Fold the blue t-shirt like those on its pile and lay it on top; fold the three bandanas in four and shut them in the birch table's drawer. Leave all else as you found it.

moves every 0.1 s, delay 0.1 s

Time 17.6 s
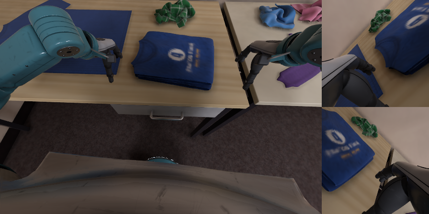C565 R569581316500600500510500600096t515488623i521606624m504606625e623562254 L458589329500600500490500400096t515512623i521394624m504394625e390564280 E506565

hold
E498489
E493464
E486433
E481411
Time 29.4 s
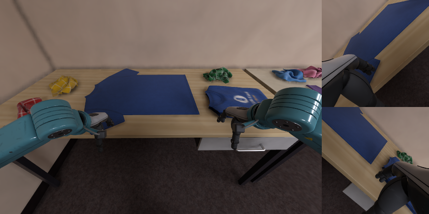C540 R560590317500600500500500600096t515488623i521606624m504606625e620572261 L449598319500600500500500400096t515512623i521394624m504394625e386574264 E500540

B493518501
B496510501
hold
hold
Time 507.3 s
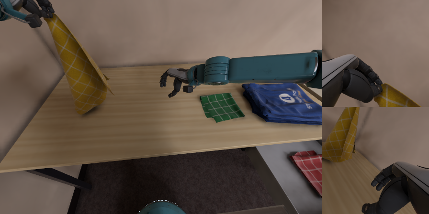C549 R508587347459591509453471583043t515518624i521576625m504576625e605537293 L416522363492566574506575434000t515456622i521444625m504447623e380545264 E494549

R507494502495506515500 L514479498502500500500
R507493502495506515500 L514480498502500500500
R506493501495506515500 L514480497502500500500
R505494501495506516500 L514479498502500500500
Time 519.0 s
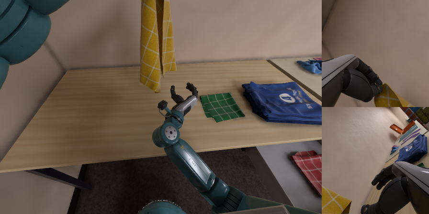C549 R522583344483500598598500517049t515515624i522579625m504579625e552614249 L498489362471557577520582446000t515456622i520444625m505448623e453508287 E494549

hold
hold
hold
hold
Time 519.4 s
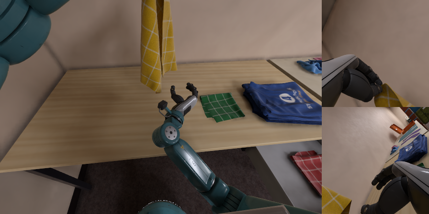C549 R522583344483500598598500517049t515515624i522579625m504579625e552614249 L498489362471557577520582446000t515456622i520444625m505448623e453508287 E494549

R498500503e501498506
R496500506e502496512
R494500510e501495517
R492500512e498495517
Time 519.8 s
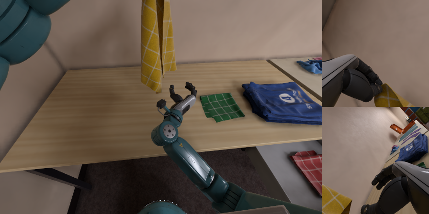C549 R520583347483499599599500517049t515515624i522579625m504579625e553613253 L498490362471557577520582447000t515456622i520444625m505448623e453508287 E494549

R490499513e498494519
R490499513e499492521
R491499513e497492518
R491499513e497492518
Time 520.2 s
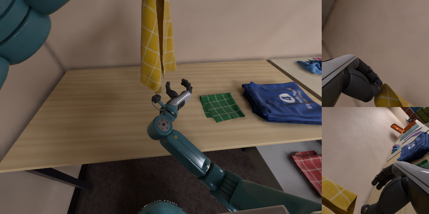C549 R516583352483499599599500517049t515515624i522579625m504579625e552610261 L498490362471557577520582447000t515456622i520444625m505448623e453508287 E494549

R490499512e498491519
R490500511t500499500i500501500m500501500e496491516
R488500507e495492513
R485500501t500498500i500502500m500502500e495492513 L500500500
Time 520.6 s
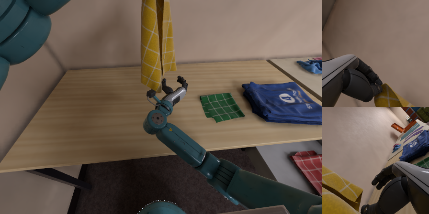C549 R512583357483499599599500517050t515514624i522580625m504580625e550607267 L498490362471557577520582447000t515456622i520444625m505448623e453508287 E494549

R484500499e495492514
R483500498t500498500i500502500m500502500e495491514
R483500498e494491513
R484500498t500498500e493490512
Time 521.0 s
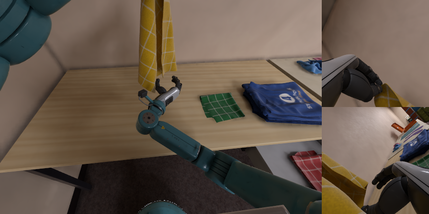C549 R505583356483499599599500517054t515513624i522582625m504582625e548603273 L498490362471557577520582446000t515456622i520444625m505448623e453508287 E494549

R487500499e494492510
R491500499e496494508
R496500500
hold
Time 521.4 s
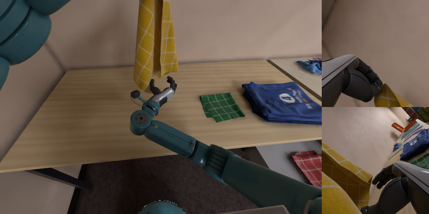C549 R501582356483499598598500517055t515511624i522582625m504582625e547600276 L498490362471557577520582446000t515456622i520444625m505448623e453508287 E494549

R500500500
hold
hold
hold
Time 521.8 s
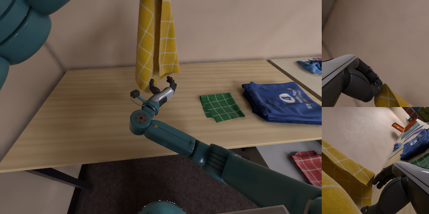C549 R501582356483499598598500517055t515511624i522582625m504582625e547600276 L498490362471557577520582446000t515456622i520444625m505448623e453508287 E494549

hold
hold
hold
hold
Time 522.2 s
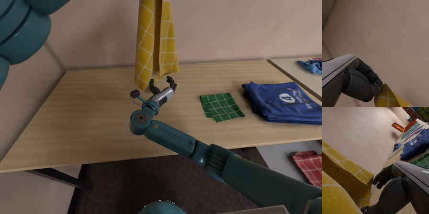C549 R501582356483500598598500517055t515511624i522582625m504582625e547600276 L498490362471557577520582446000t515456622i520444625m505448623e453508287 E494549

hold
R499497500
R499495500t500501500e501495507
R499491501e502492510
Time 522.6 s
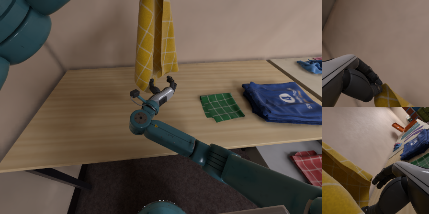C549 R500581356483500598598500517055t515511624i522582625m504582625e547599277 L498490362471557577520582447000t515456622i520444625m505448623e453508287 E494549

R500488502t500502500i499499500m500499500e501492510
R499487502t500501500e500492510
R499487501e500491510
R498487501i500499500e500491510
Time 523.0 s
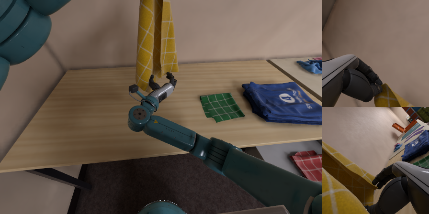C549 R500577356483499598598500517053t515513624i521581625m504581625e547596281 L498490362471557577520582446000t515456622i520444625m505448623e453508287 E494549

R499488501t500501500e500491510
R499490502m500499500
R499493501
R499496500
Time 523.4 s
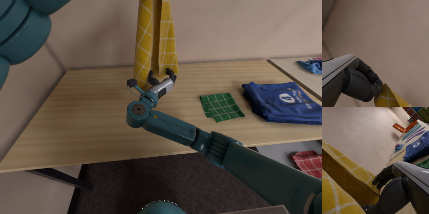C549 R500572357483500598598500517052t515513624i521580625m504580625e547593284 L498490362471557577520582446000t515456622i520444625m505448623e453508287 E494549

R500498500
hold
hold
hold
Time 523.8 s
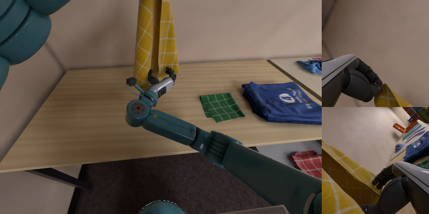C549 R500572357483500598598500517052t515513624i521580625m504580625e547593284 L498490362471557577520582446000t515456622i520444625m505448623e453508287 E494549

hold
hold
hold
hold
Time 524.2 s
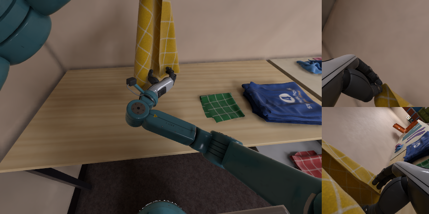C549 R500572357483499598598500517052t515513624i521580625m504580625e547593284 L498490362471557577520582446000t515456622i520444625m505448623e453508287 E494549

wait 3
Rt500502500i500498500m500498500
R501500500t500503500m500499500
R502500501t501511499i500493499m500496499
Rt500504500i500496500m500495500
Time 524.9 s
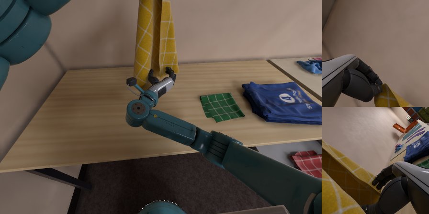C549 R500572357483500598598500517046t515517624i521578625m504579625e547593284 L498490362471557577520582446000t515456622i520444625m505448623e453508287 E494549

R501500501t500504500i500495500m500495500
R501500501t499504500i500494500m500494500
Rt499508500i500493500m500495500
R502500500t500505500i500494500m500493500e498503497
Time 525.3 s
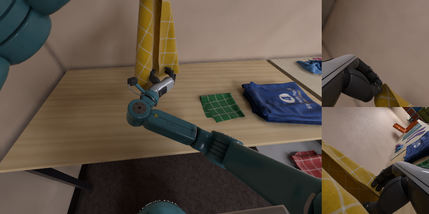C549 R500572357482500598598500518032t515524624i521570625m504572625e548593284 L498490362471557577520582446000t515456622i520444625m505448623e453508287 E494549

R502500500t500508500m500490500e498504496
R501500500t500505500i500494500m500493500
R501500501t500509500i500491500m500495500
Rt500503500i500496500m500495500
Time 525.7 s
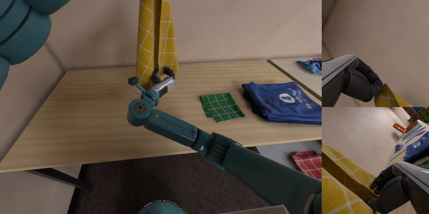C549 R501572358483500598598500517017t515531624i521563625m504563625e548594283 L498490362471557577520582446000t515456622i520444625m505448623e453508287 E494549

R501500501t500503500i500495500m500495500
R501500500t500503500i500495500m500495500
R501500500m500495500
Rt500504500i500495500m500495500
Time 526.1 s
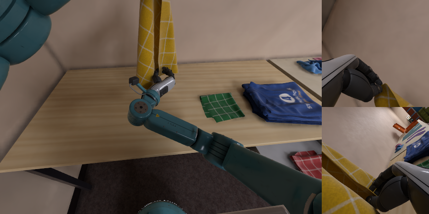C549 R501572358483499598598500517005t515536624i521556625m504556625e548595283 L498490362471557577520582447000t515456622i520444625m505448623e453508287 E494549

Rt500504500i500495500m500495500
Rt500504500i500495500m500495500
Rt500504500i500494500m500495500
Rt500505500i500494499m500494500
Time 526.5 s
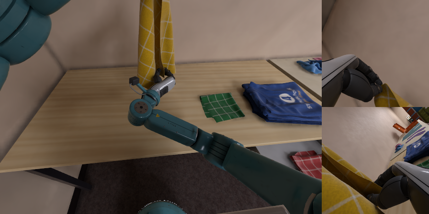C549 R502572358483500598598500517000t515538625i521553626m504551626e548595283 L498490362471557577520582446000t515456622i520444625m505448623e453508287 E494549

Rt500506500i500494498
Rt500507498i500493498m500497498
Rt501518493i499486494m501494496
Rt503528487i497480491m501491494
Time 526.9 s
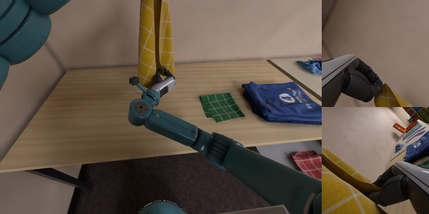C549 R502572358483499598598500517000t516539625i523550626m504548625e548595283 L498490362471557577520582446000t515456622i520444625m505448623e453508287 E494549

Rt503531486i496479490m501490495
hold
hold
hold
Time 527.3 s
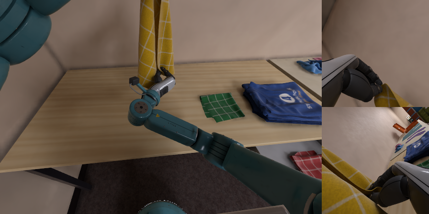C549 R502572358483499598598500517000t515540625i522550626m504546624e548595283 L498490362471557577520582446000t515456622i520444625m505448623e453508287 E494549

hold
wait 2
R503499504499500497500 L495501503
R507498508499499494500 L490503506e489498500
R511496513498497490500 L483506509500501500500e480498501
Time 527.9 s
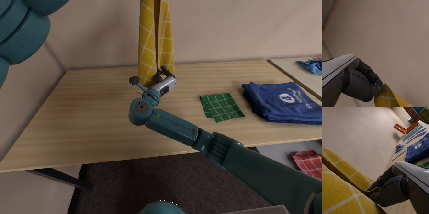C549 R503571359482501598598496518000t515540625i522550626m504546624e550594284 L497490363471557577520582446000t515456622i520444625m505448623e451508287 E494549

R513495516498496487500 L478507511500502500500e477504505
R514494518498496486500 L476507513500503500500
R514495518497496486500 L476508513500503500500
R514493517497496486500 L477509513
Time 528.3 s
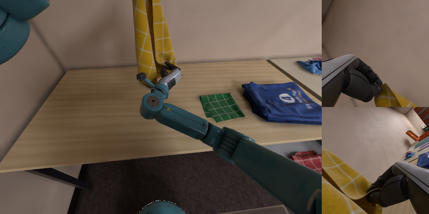C549 R508570366477509597595478524000t515540625i522550626m504546624e559592287 L487493369474557578518582446000t515456622i520444625m505448623e441511289 E494549

R513491517498496485500 L478510513500502500500
R512491518498496485500 L479511513500503500500
R511491518498496486500e520486510 L479511513
R511490518498497486500 L479511513500502499500
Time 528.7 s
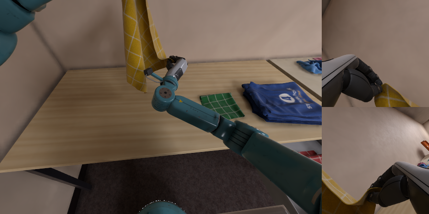C549 R513566374475517595587460530000t515541625i522550626m504546625e567587291 L478498374476557579516582445000t515456622i520444625m505448623e432515290 E494549

R511490518497496486500 L480512514500502500500
R510490517497496486500 L480513514500503500500
R509489517498496486500 L481514513500503500500
R509488518498496486500 L481514513500502500500e483508498
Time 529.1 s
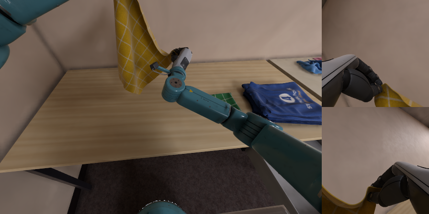C549 R517562381474525593575444536000t514541625i522550626m504546625e573581294 L470503380479557580514582445000t515456622i520444625m505448623e424520290 E494549

R509488518497496486500 L481514513500502500500
R508487517497496485500 L482514513500502500500
R507486517498496485500e512479507 L483515513500503500500
R507486517498496486500 L483516513
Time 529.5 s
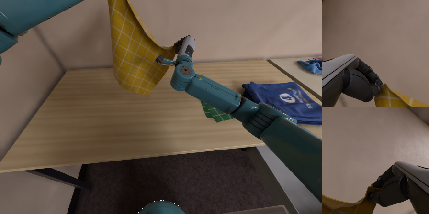C549 R521556390476535590557430543000t514542624i522550626m504546625e579574297 L462510386482557580512582444000t515456622i520444625m505448624e419524290 E494549

R507486518497496486500 L484516514500502500500
R506486517497496486500 L485517514500503500500
R505485517498496486500 L485517514500503500500
R503484517498496486500 L485518513500502500500
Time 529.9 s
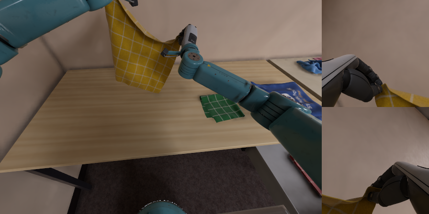C549 R523551397479543588539422548000t514542624i522550625m504547625e582566300 L456517392485557581510582444000t515456622i520444625m505448624e415529289 E494549

R503484518497496486500 L486518513500502500500
R503484518497496486500 L486518513500503500500
R503484517497496485500e502475506 L486518513
R502483517498496485500e500474506 L488519514500502500500e498508499
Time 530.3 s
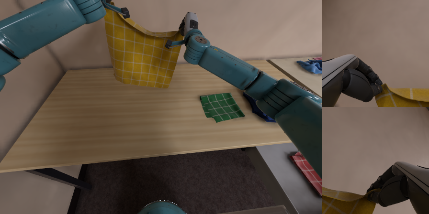C549 R525544404484551585519417553000t514542624i522550625m504547625e582556303 L450525397488557581508582443000t515456622i520444625m505448624e412533289 E494549

R501482517498496486500 L490520514500503500500e499507501
R499483517497495486500 L490520514
R498483516497496486500 L490520513500502499500
R499485513498497489500 L493516511500502499500
